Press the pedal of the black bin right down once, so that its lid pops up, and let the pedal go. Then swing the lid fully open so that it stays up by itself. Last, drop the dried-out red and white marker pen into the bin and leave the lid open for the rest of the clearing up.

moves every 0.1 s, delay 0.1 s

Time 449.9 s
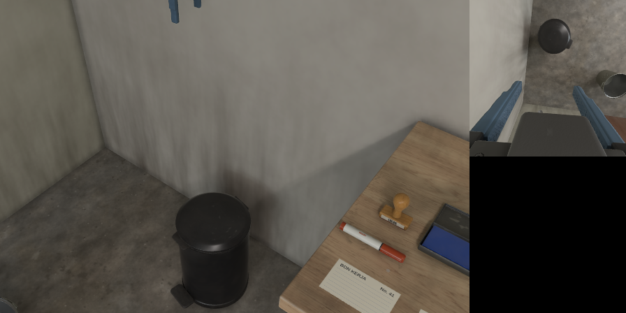C544 R473663544500600500443500418080e414561515

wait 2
R502501499
R505502498500501499500e500509500
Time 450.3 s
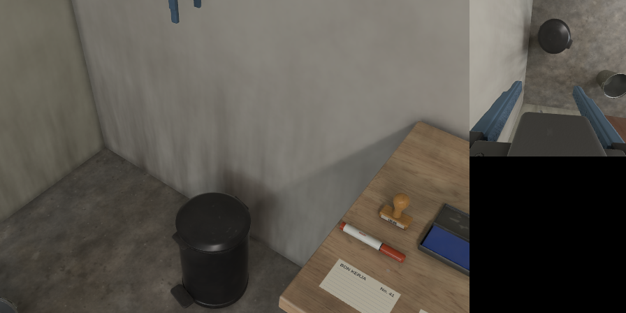C544 R473663544500600500443500418080e414562515

R508504497499502498500e496516498
R510505497499502498500e496520497
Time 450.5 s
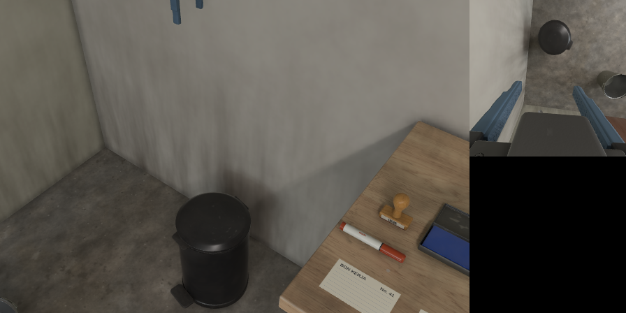C544 R474663543501600500442500418080e414563515

R512505497500502498500e497525496
R513505497500501498500e499530495
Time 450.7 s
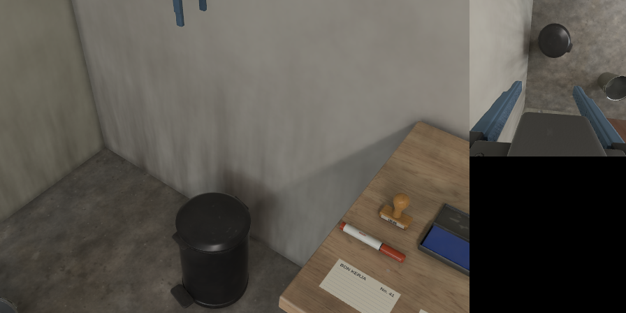C544 R477665542503600499441501420080e413570514

R512505498500500497500e497534492
R510505500500499497500e498536490
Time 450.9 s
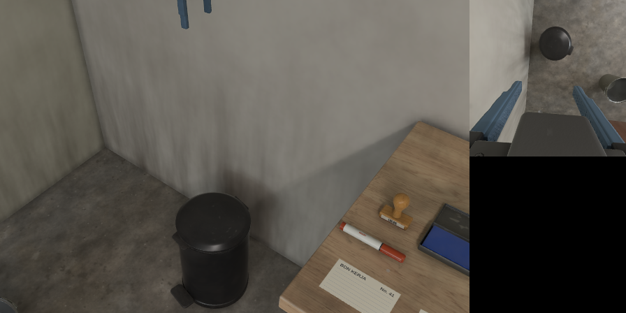C544 R480666541505600499441502420080e412578512

R508506501500497497500e499538487
R504507501499495498500e501539484
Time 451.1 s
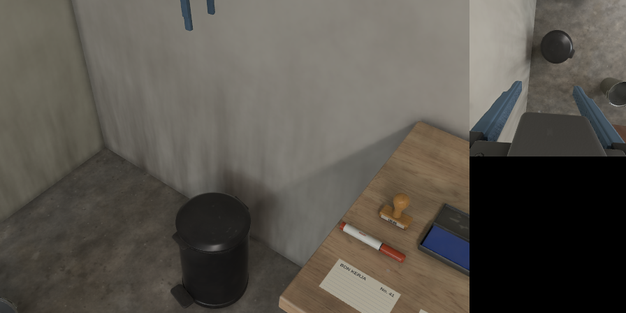C544 R482667541507600498442503418080e412586509

R498508501499493499500e502540481
R493509500498491499500e502539478
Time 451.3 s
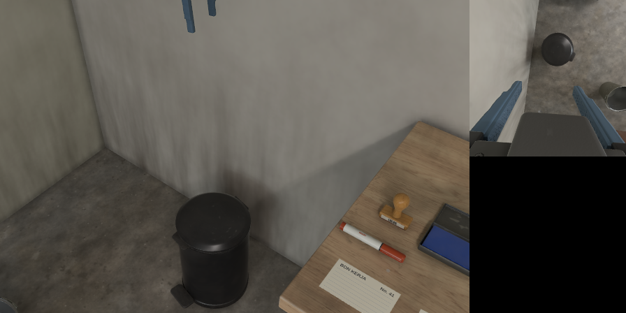C544 R482669542508600498447502415080e412595505

R487511499497489500500e504538476
R482514496496488501500e506536475
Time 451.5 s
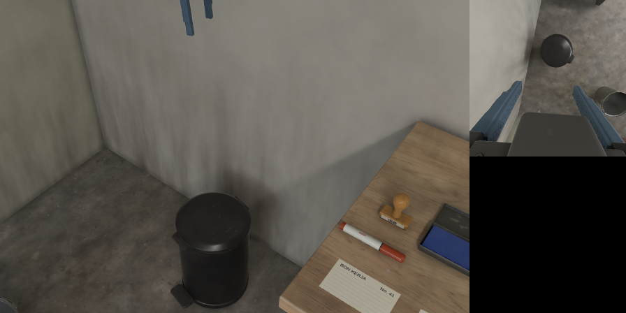C544 R479671542509600496454500411080e413603500

R479517491494488502500e507534474
R477518487493487502500e508530474
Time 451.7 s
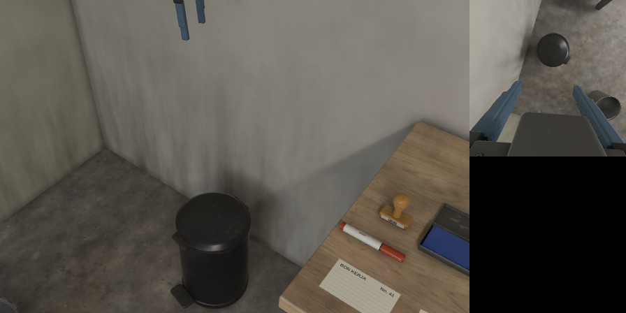C544 R474675540508599492463496407080e414611494

R476518484492487503500e509526474
R476518481491488503500e510522475
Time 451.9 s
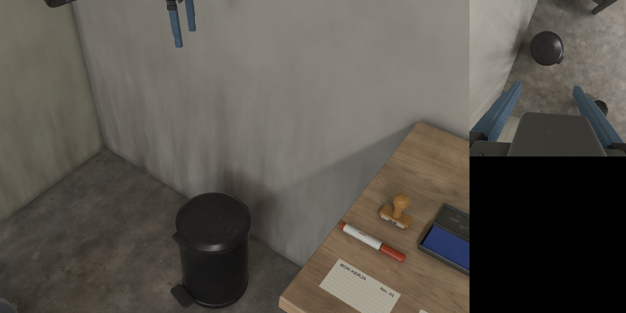C544 R470678538508599488470491405080e415614491

R479517478491490503500e509519478
R482515478492491503500e508515481
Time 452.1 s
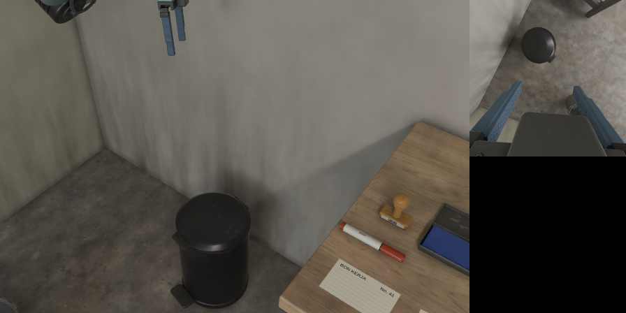C544 R465682533507598482479484404080e416619485

R486513481493493503500e507512484
R489510485494495502500e506508489
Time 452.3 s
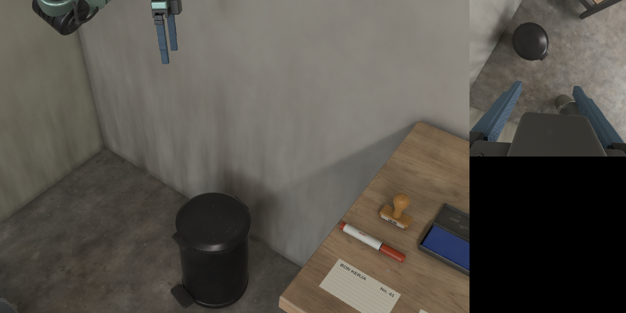C544 R460686528505597476487476404080e419624479

R493506489496496502500e504505493
R497502495e502502497
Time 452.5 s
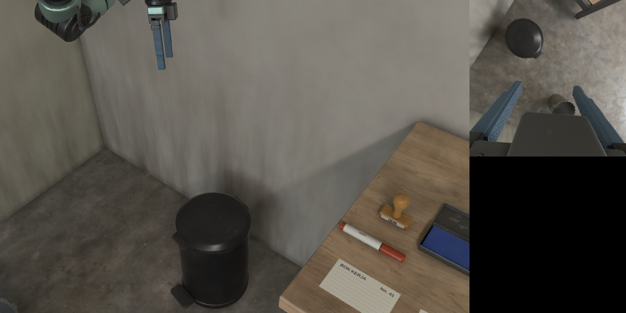C544 R458687526505596472490473404080e419625477

hold
R500500500
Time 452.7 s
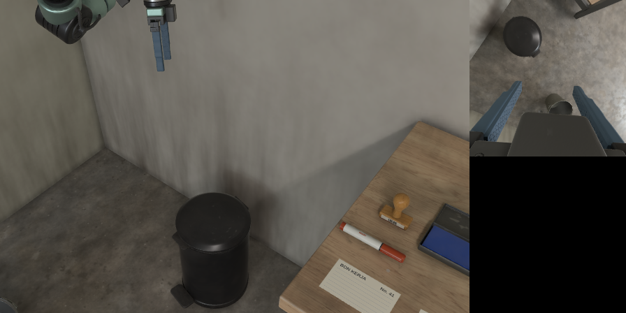C544 R458687525504596472491473404080e420626476

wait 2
R499504497501499499484
R497508492502496498468
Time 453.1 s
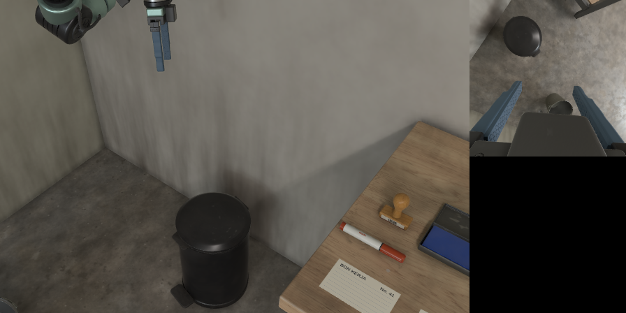C544 R458687525504596472491473404080e420626476

R495515485504493497500e511517465
R494520480506491495466e529522449
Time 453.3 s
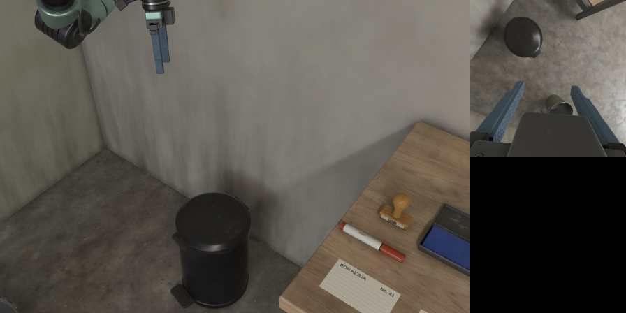C544 R457690523508596475494475403058e421630468

R493525476507489494500
R491529471508487495479
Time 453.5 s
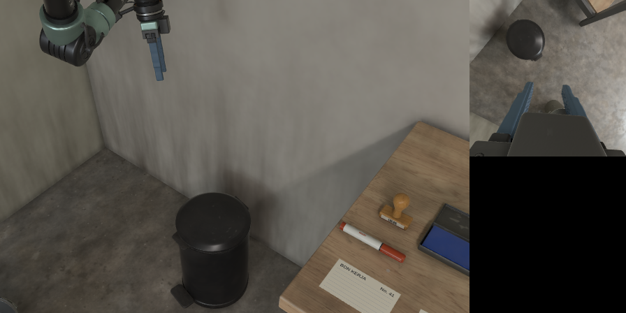C544 R455695518514597480500480402032e430634454

R489531469508486495500
R488531469508486495482e531497451
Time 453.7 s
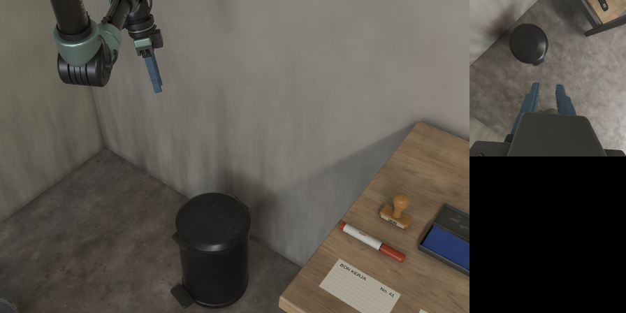C544 R454700513519597486507484402017e435635447

R488531469509487494500e518494455
R487531469509487494500e511493458
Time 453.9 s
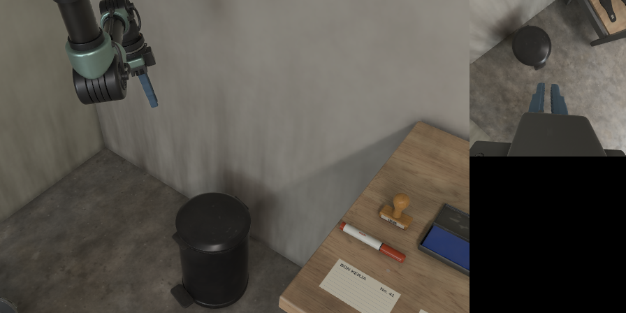C544 R450708505526596496520491402000e443634431

R488527472507487495500e505493466
R490523476506489496500e500493473
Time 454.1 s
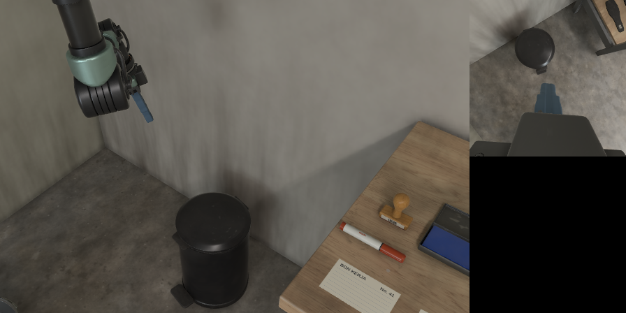C544 R447715498531595505529496404000e444632423

R493517483505492497500e498494481
R495511490503495498500e498496488
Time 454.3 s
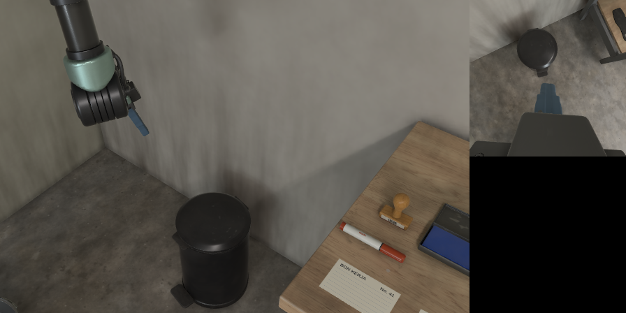C544 R445720493534593512536499407000e443631419

R498505495
hold
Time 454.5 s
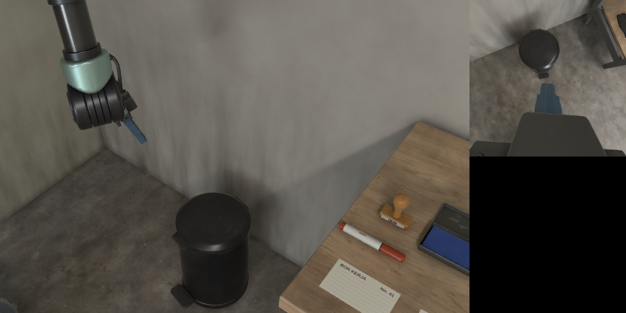C544 R444721492534593514539500408000e443631418

hold
hold
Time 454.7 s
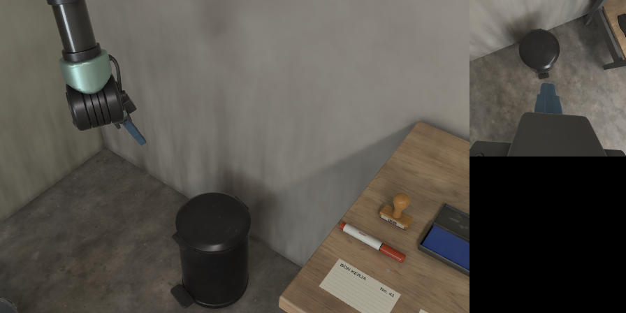C544 R444722491534593514539500408000e443631417

hold
R500501500
R500503500e500503499
R500507500e500508499
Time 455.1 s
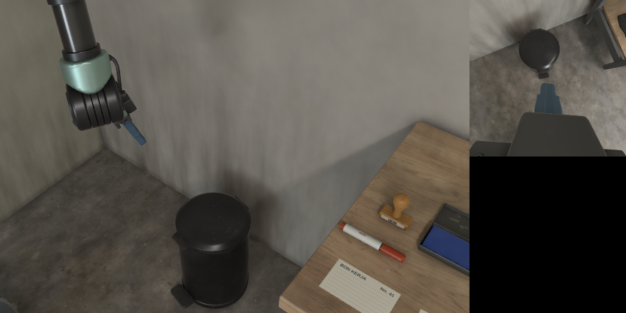C544 R444722491534593514539500408000e443631417

R500511500e501512499
R500515500e501515499
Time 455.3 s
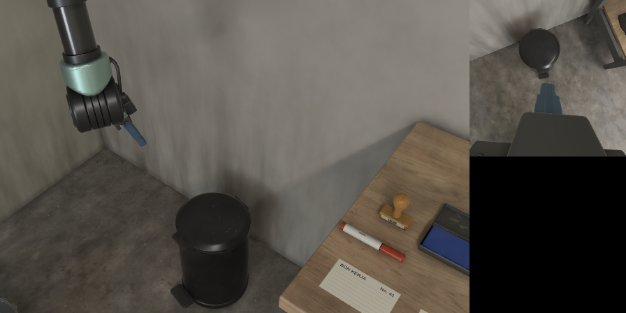C544 R444724492534593514539500408000e443634417

R500519500e500518500
R500523500e499520500
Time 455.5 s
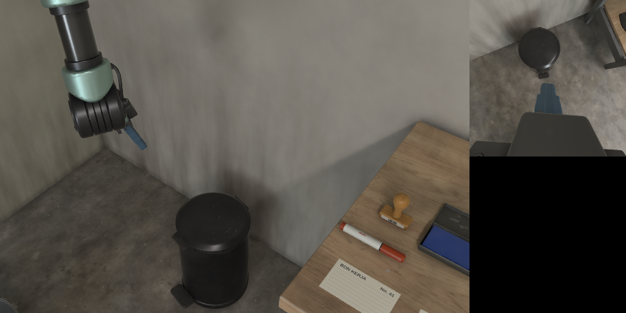C544 R444728491534593514539500408000e443638418

R500526501e499521501
R500524501e500521501
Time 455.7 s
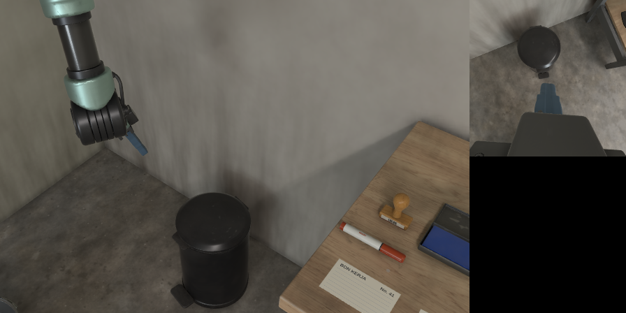C544 R444733491534593514539500408000e443643418

R500520500e500520499
R500520499e500520499
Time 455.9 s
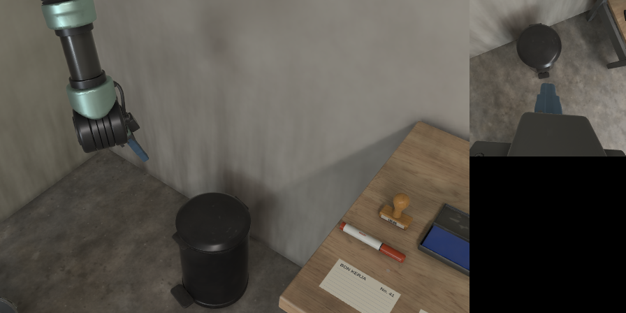C544 R444739492534593514539500408000e443647418

R500521499e500520499
R500519500e501520499
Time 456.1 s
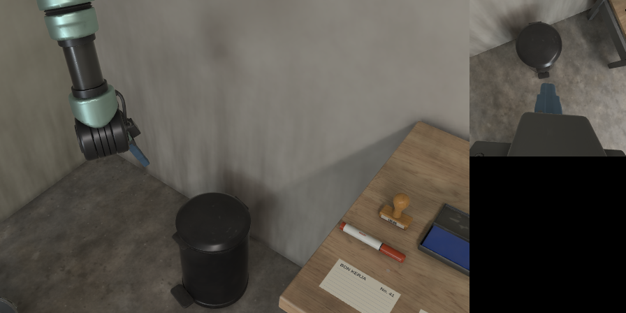C544 R444743491534593514539500408000e443652418

R500519500e501520499
R500521500e500520499
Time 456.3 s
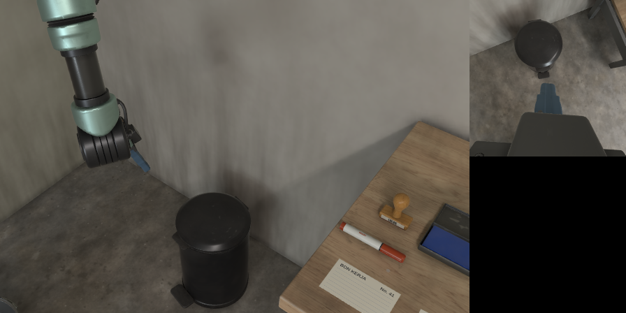C544 R444747492534593514539500408000e443656418

R500520500e500520499
R500520500e500520499
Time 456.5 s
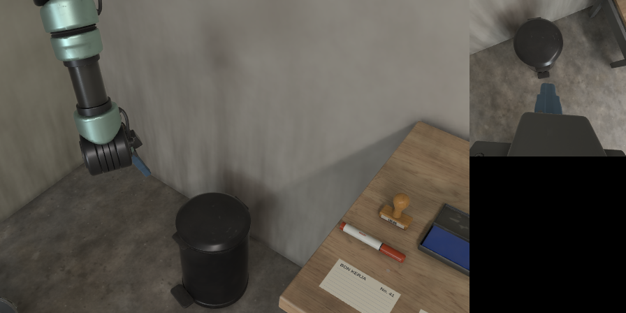C544 R444752492534593514539500408000e443661418

R500520500e500520499
R500521500e500520500
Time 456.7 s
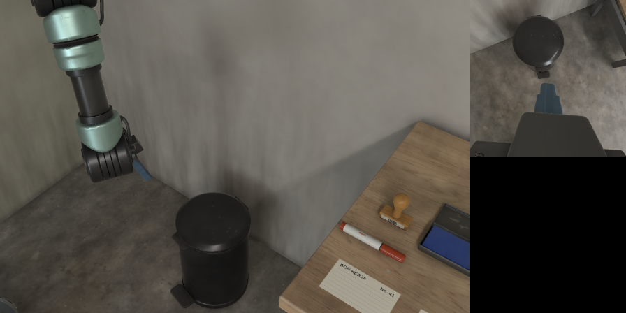C544 R444755492534593514539500408000e443663418

R500520500e500520500
R500519500e501520499
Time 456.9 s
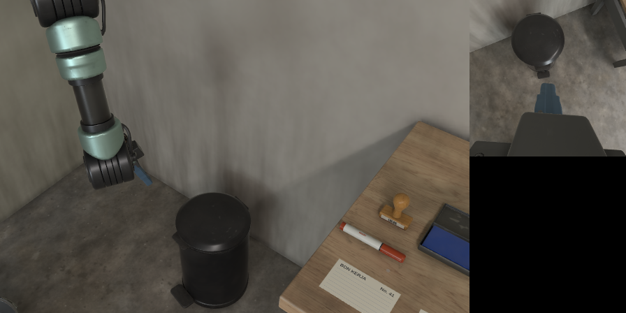C544 R444761491534593514539500408000e443670418

R500520500e501520499
R500520500e500520499
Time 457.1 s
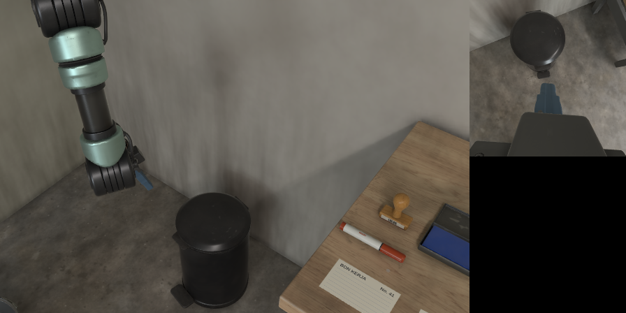C544 R444766492534593514539500408000e443674418

R500520501e500520499
R500521500e500520500
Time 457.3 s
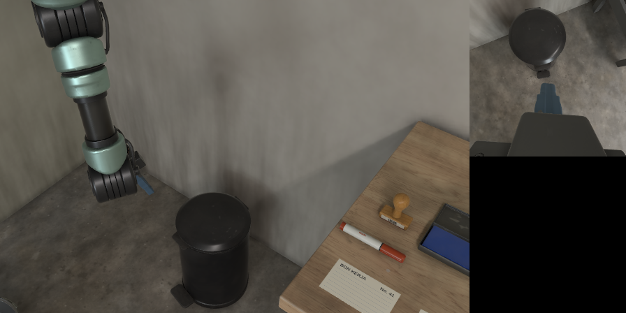C544 R444769491534593514539500408000e443677418

R500521500e500520500
R499520500e500520499
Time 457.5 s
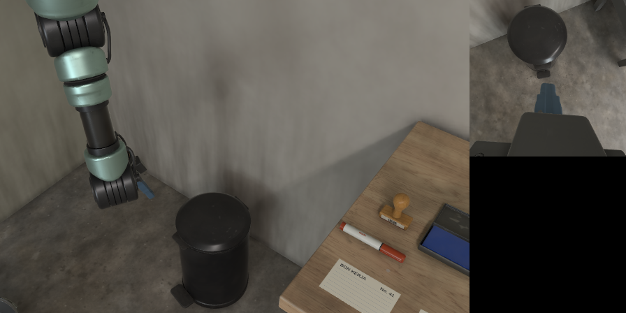C544 R444775491534593514539500408000e443684418

R500519500e501520499
R500520500e501520499
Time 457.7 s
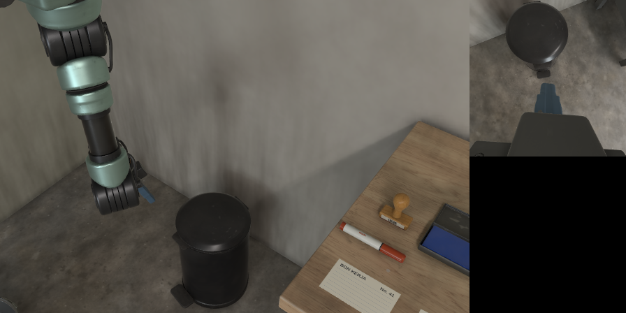C544 R444779492534593514539500408000e443688418

R500521500e500520499
R500521500e500520499
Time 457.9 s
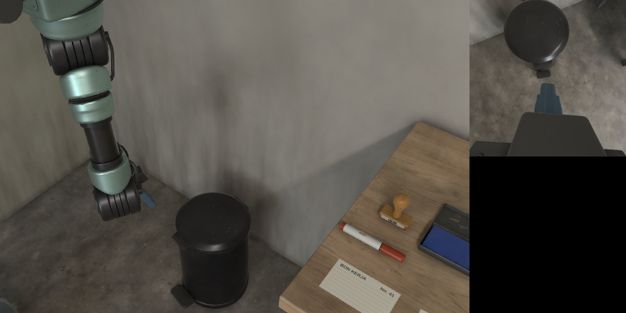C544 R444784492534593514539500408000e443693418

R500521500e500520499
R500520500e501520499
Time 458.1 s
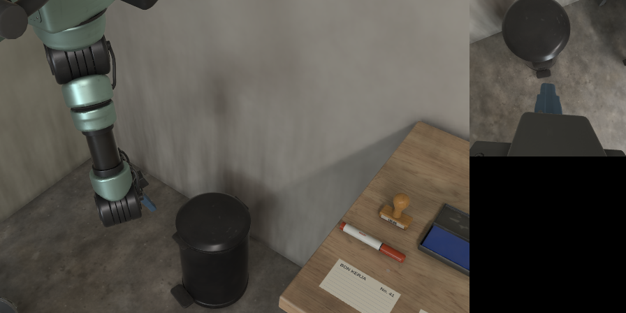C544 R444789492534593514539500408000e443697418

R500517500e501520498
R500514500e502519497
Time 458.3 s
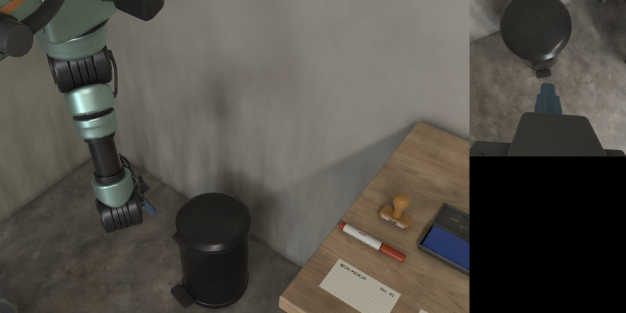C544 R444793492534593514539500408000e443702418

R500510500e501513498
R500506500e501507499
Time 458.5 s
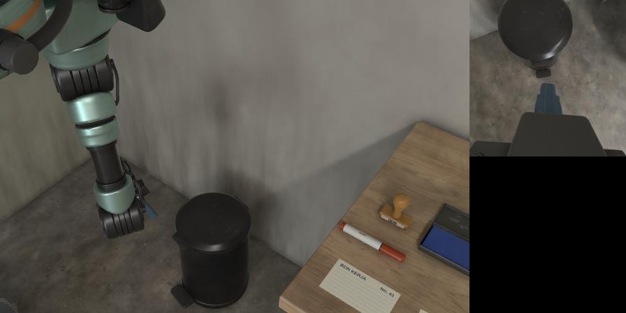C544 R444795492534593514539500408000e443704417

Re500502500
hold
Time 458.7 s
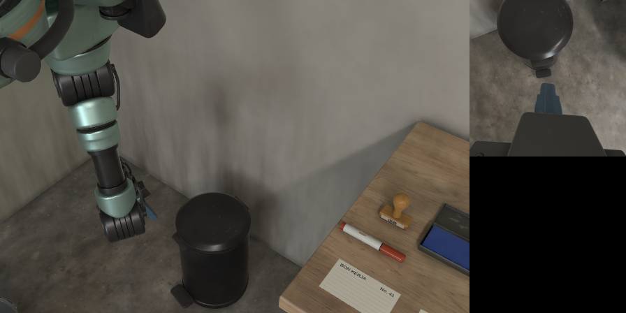C544 R444796491534593514539500408000e443706417

hold
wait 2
R500503500
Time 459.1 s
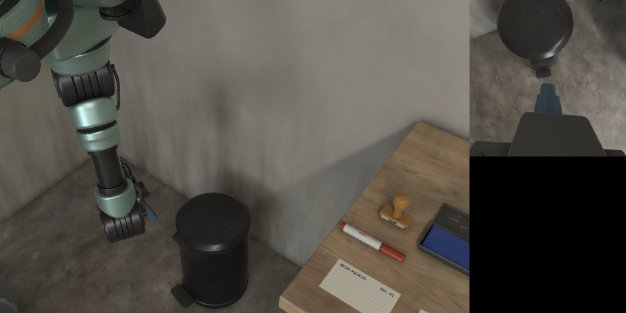C544 R444796491534593514539500408000e443706417

R500506500e500505500
R500510500e501510499
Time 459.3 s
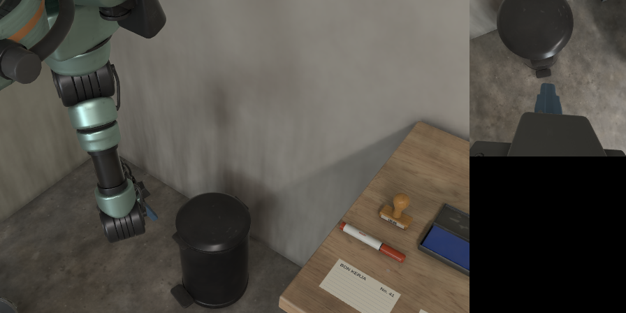C544 R444797491534593514539500408000e443706418

R500513500e501514499
R500515500e500516499
